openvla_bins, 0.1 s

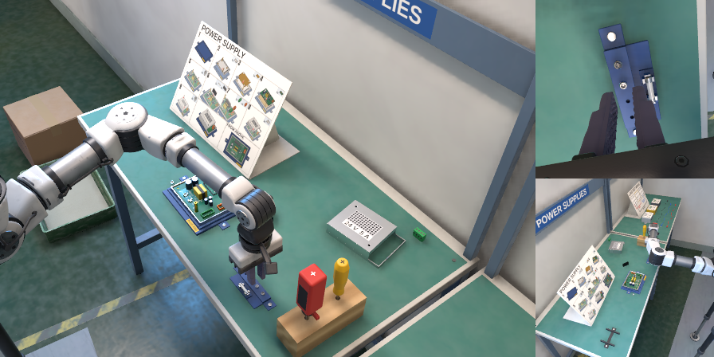R -26 221 1259, 0 72 70, -82 40 -42, 17. Base. Camera 1094, 0 -72 -70

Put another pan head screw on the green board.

128 128 128 128 128 129 39 128 128 128
